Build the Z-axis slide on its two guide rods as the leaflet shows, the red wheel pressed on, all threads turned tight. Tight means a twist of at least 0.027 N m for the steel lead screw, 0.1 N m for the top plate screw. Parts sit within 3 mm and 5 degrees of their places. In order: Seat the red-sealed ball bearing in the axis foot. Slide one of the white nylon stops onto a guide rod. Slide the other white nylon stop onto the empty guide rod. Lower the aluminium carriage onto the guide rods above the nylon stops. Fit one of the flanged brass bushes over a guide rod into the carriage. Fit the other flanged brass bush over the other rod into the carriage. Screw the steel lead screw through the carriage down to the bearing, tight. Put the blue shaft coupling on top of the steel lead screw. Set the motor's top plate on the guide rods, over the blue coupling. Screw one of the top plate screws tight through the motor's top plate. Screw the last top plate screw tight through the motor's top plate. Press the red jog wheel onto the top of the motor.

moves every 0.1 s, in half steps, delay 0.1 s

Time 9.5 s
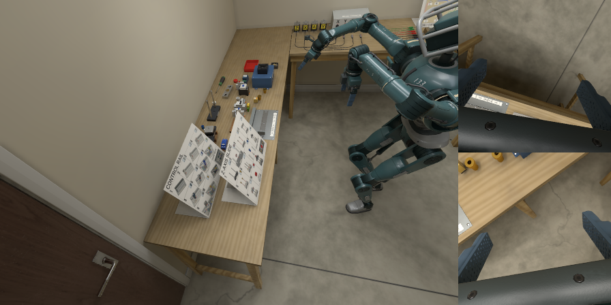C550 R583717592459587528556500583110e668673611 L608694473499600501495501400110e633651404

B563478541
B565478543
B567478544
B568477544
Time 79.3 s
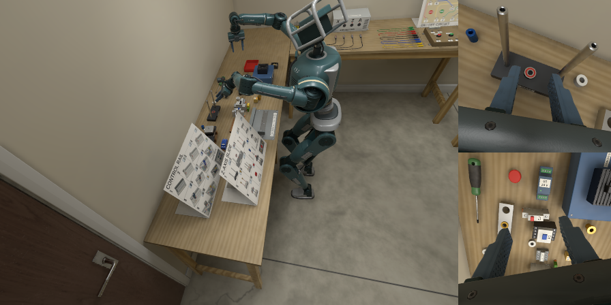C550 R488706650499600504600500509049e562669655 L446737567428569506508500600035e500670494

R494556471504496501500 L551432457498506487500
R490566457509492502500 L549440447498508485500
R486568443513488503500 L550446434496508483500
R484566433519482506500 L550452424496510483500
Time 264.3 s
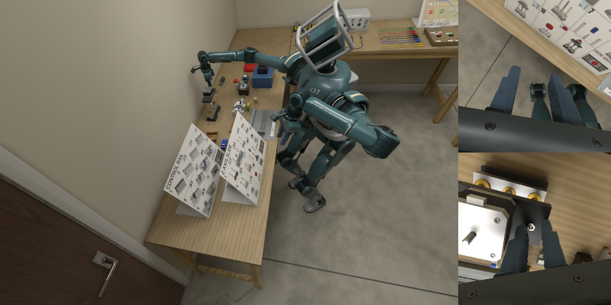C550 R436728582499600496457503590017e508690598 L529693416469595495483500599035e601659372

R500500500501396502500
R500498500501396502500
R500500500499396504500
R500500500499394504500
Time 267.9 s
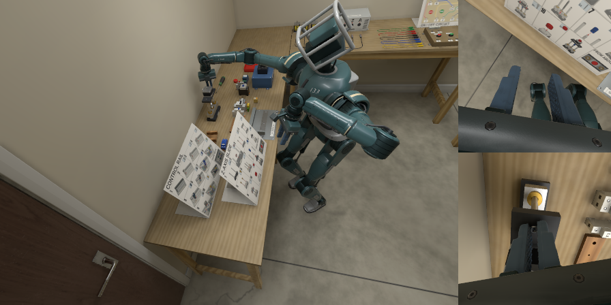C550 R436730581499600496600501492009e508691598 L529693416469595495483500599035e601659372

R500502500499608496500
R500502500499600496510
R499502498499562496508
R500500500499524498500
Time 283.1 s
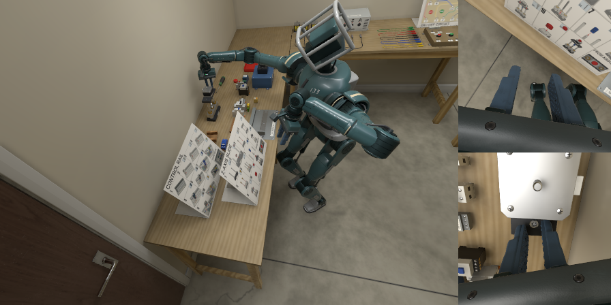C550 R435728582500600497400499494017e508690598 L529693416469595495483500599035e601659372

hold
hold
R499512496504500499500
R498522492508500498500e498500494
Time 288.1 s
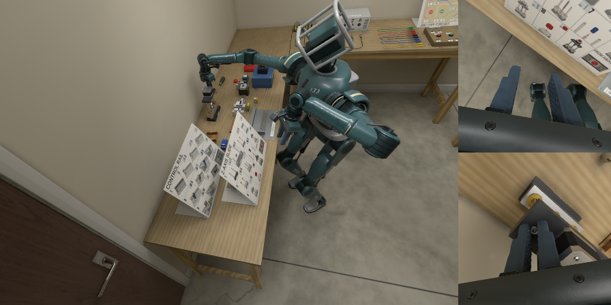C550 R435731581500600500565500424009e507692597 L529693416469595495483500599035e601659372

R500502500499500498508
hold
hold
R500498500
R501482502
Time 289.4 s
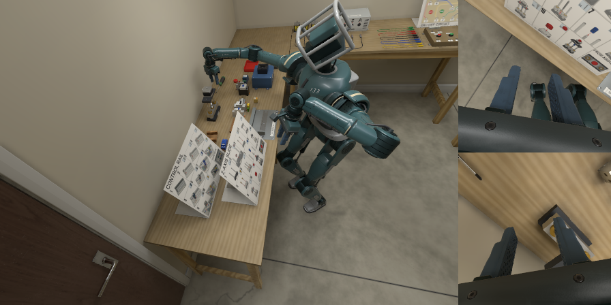C550 R444733604500600500574500432052e519692609 L529693416469595495483500599035e601659372

R537546583500488500500
R537546583500490500500
R539546581500492500500
R541546580
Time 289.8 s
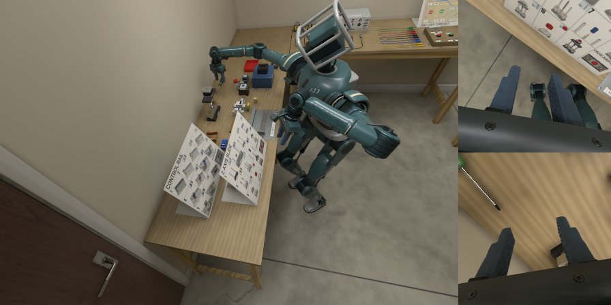C550 R452743622501600500579499439052e527693615 L529693416469595495483500599035e601659372

R543544580502496501500
R544544579
R546544577
R546544577
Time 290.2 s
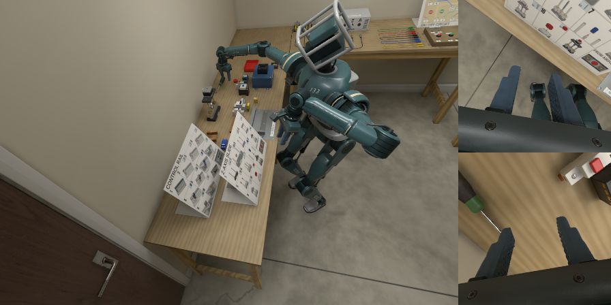C550 R461753639500600500580500441052e534693619 L529693416469595495483500599035e601659372

R544544577
R543542573
R539538566
R529528552
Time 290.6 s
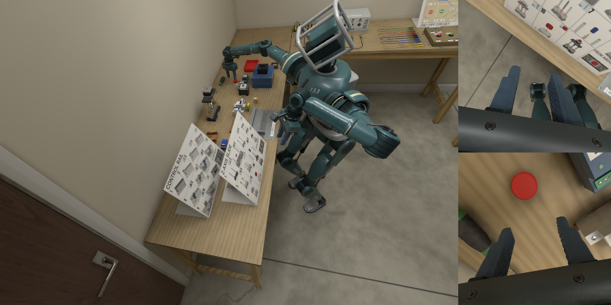C550 R471763656500600500580500440052e535694620 L529693416469595495483500599035e601659372

R520520536
R511510518
hold
hold
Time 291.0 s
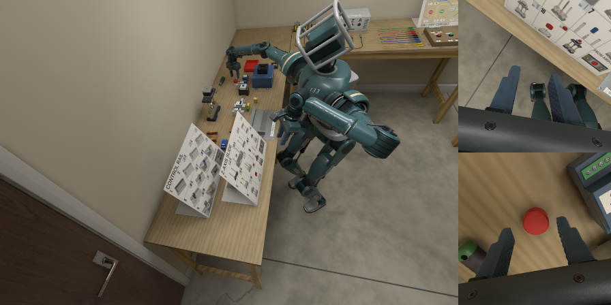C550 R474766662500600500580500440052e534695619 L529693416469595495483500599035e601659372

R499520496
R498538494
R498540494
R499528498
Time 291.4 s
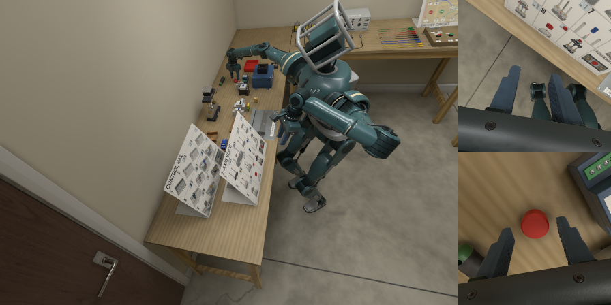C550 R474772661500600500580500440052e532697618 L529693416469595495483500599035e601659372

R500516500
hold
hold
R500498500500500500460
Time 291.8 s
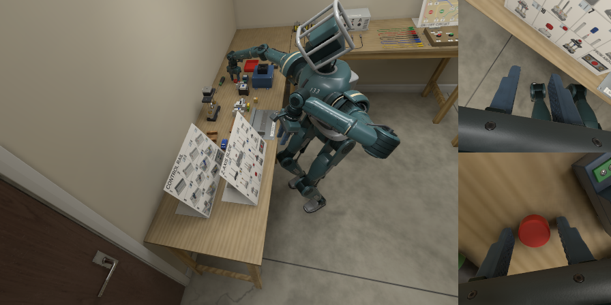C550 R474775661500600500580500440052e532698618 L529693416469595495483500599035e601659372

R500498500500500500460
R500500500500500500460
R500500500500500500462
hold
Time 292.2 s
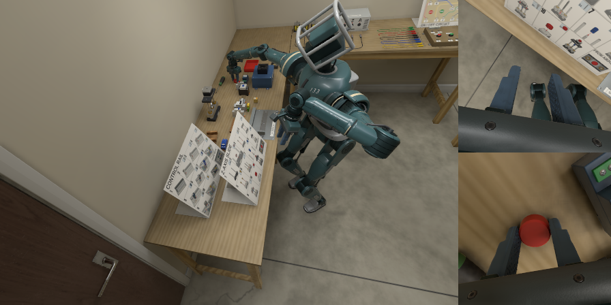C550 R474774661500600500580500440035e532698618 L529693416469595495483500599035e601659372

hold
R498498499
R495484491
R490468478500498500500
R480458451500496500500
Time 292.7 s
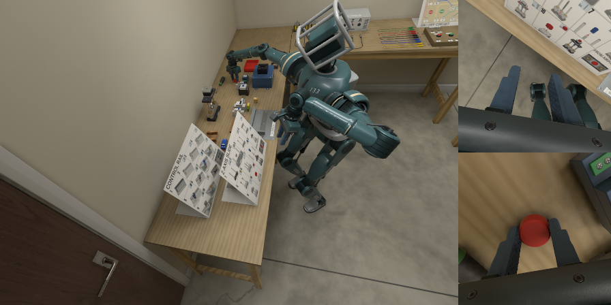C550 R473771659500600500581500441035e534696619 L529693416469595495483500599035e601659372

R469456425500494500500
R463450417500490500500
R461444417498488499500
R461442417498488499500
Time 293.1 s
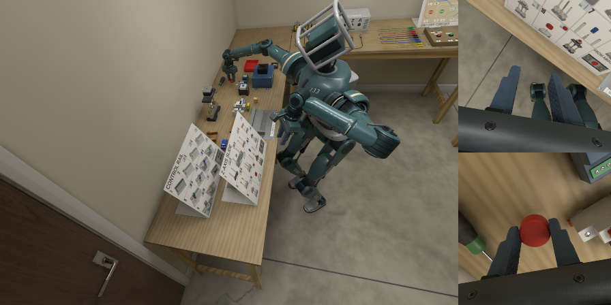C550 R466760642500600500584500446035e537692621 L529693416469595495483500599035e601659372

R458442416498488501500
R459440418500488500500
R459440418500488500500
R461440417500488500500
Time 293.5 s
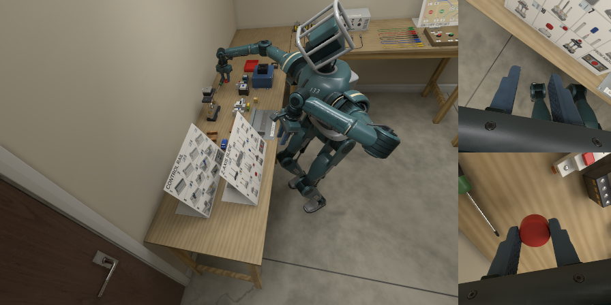C550 R457747624500600500589500454035e532693618 L529693416469595495483500599035e601659372

R461440417498488499500e458498476 Le501500502
R459440418498486499500
R458438416500486500500
R461442417500488500500
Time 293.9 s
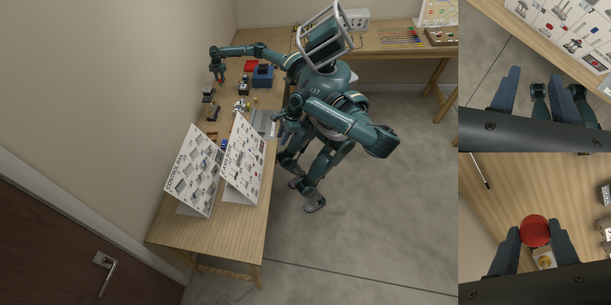C550 R449733606500600500593500463035e522692612 L529693416469595495483500599035e602659372

R461442417500488500500
R459440418500488500500
R459440418500488500500
R461440417500488500500
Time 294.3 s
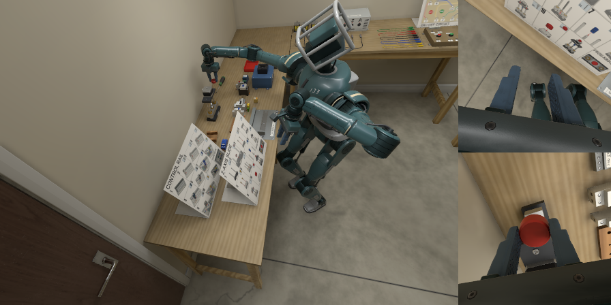C550 R440720589500600500596500472035e510689601 L529693416469595495483500599035e602659372

R461444417500488500500
R467460418500490500500
R472478421500492500500
R480496435
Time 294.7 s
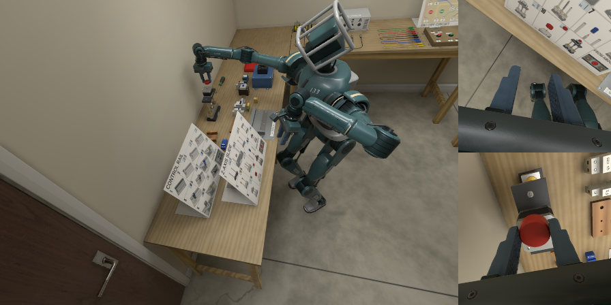C550 R433711571501600501598500479035e501684587 L529693416469595495483500599035e602659372

R489504451
R495506474
hold
hold
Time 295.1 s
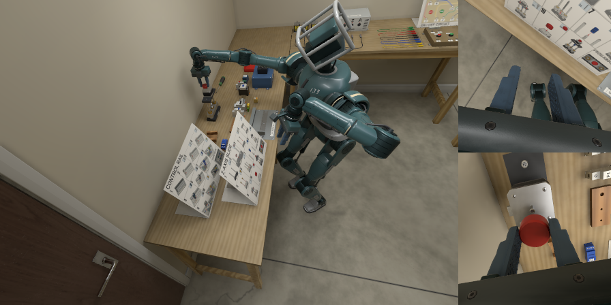C550 R431711564500600500598500480035e499684583 L529693416469595495483500599035e602659372

hold
R504502515
R508506529
R507514525
R503520510
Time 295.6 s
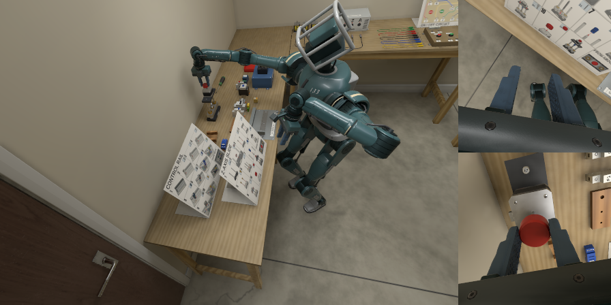C550 R432712568500600500598500480035e500685586 L529693416469595495483500599035e602659372

R501520502
R500520500
R500520500
R500518500
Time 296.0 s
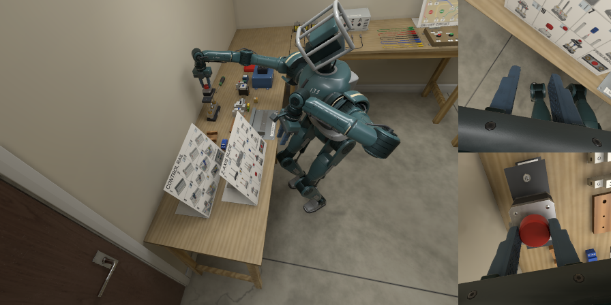C550 R433717569500600500598500480035e501687587 L529693416469595495483500599035e602659372

R500520500
R501526502
hold
hold
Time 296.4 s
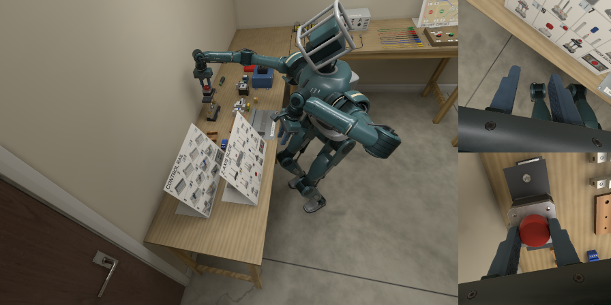C550 R433717568499600500598501480035e501687588 L529693416469595495483499599035e602659372

R501532502
R501534502
R501534502
hold
hold
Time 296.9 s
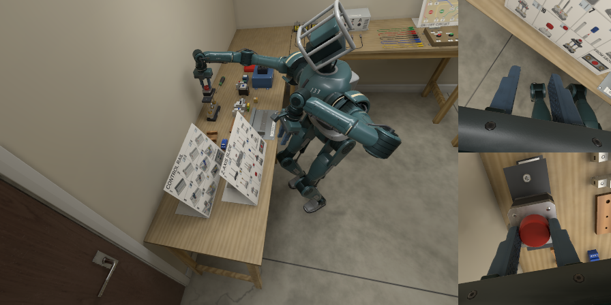C550 R433718568498600500598502480035e501687588 L529693416469595495483499599035e602659372

R501524502
R501514502
R501504502
R501496502
hold
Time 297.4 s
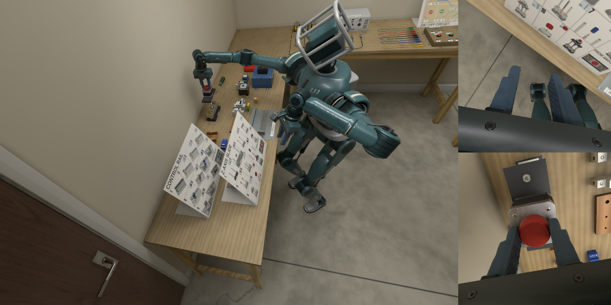C550 R432718568499600500598501480035e501687588 L529693416469595495483500599035e602659372

hold
R502494501
hold
R500500500500500500500
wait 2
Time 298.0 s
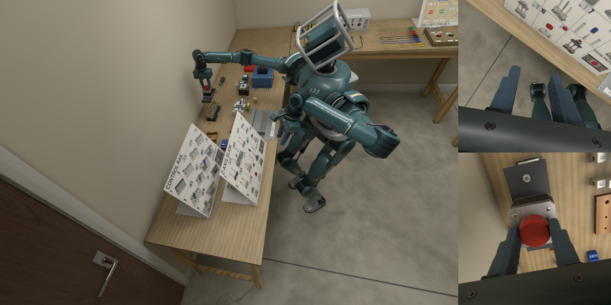C550 R433718568499600500598501480035e501687588 L529693416469595495483500599035e602659372

hold
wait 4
R500500500500500500518
hold
hold
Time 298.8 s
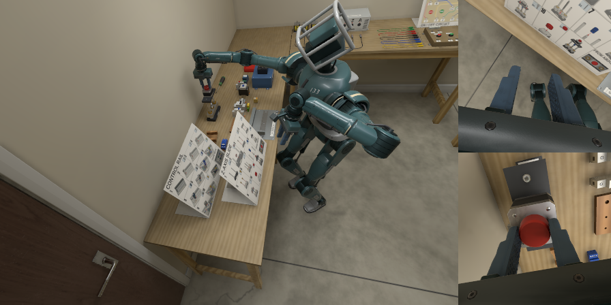C550 R432718569499600500598501480042e501687588 L529693416469595495483500599035e602659372

hold
hold
R501488502499500498500
R501470504
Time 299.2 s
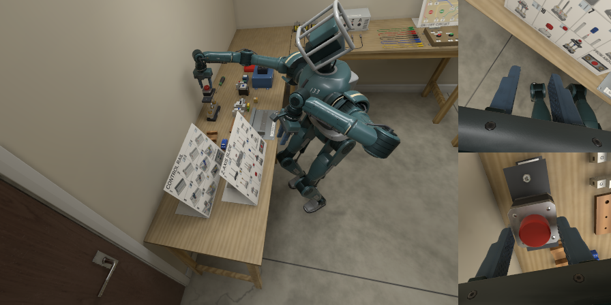C550 R433717569499600500598501480053e501687588 L529693416469595495483500599035e602659372

R506462521
R513468548
R518478572
R519482584
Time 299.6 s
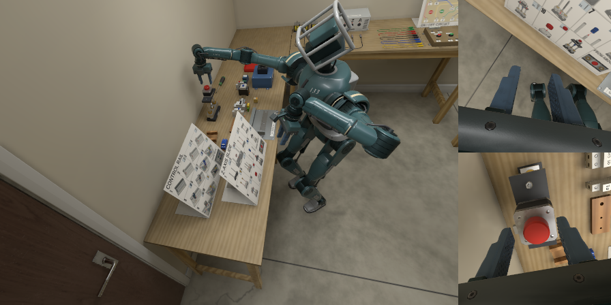C550 R434710576500600500598500480053e503684591 L529693416469595495483500599035e602659372

R516484583
R515488579
R514492565
R511494547
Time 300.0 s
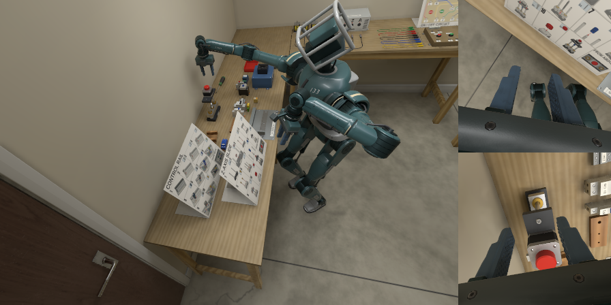C550 R438707593500600500598500479053e507682596 L529693416469595495483500599035e602659372

R505496526
R501498510
hold
hold
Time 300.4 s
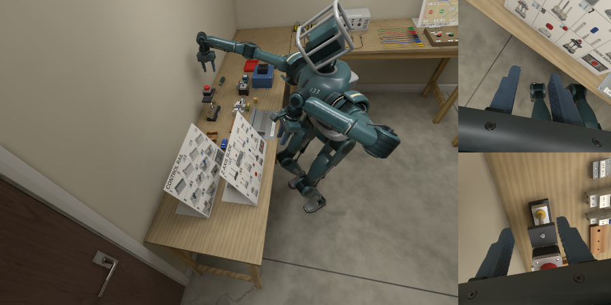C550 R439706598500600500598500480053e508682597 L529693416469595495483500599035e602659372

hold
hold
hold
hold
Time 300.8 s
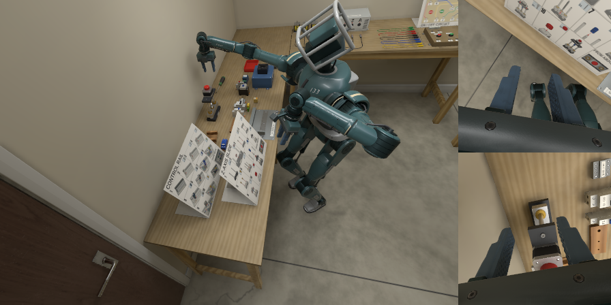C550 R439706598500600500598500479053e508682597 L529693416469595495483500599035e602659372

hold
hold
hold
